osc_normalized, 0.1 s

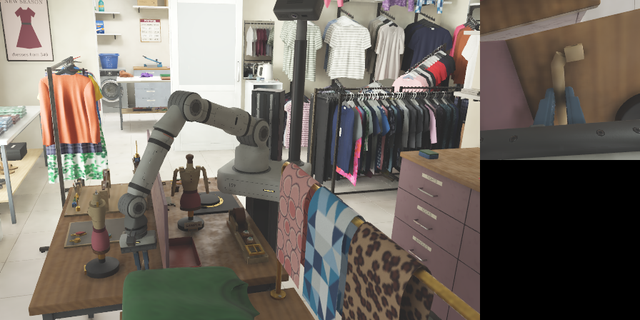R 630 -172 38, -4 9 -99, 48 -87 -10, 14. Base. Camera 1667 555 786, -90 -34 -29, -36 93 2

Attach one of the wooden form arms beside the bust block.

[0.000, 0.000, 0.028, 0.000, 0.000, 0.000, 0.99, 0.000, 0.000, 0.000]
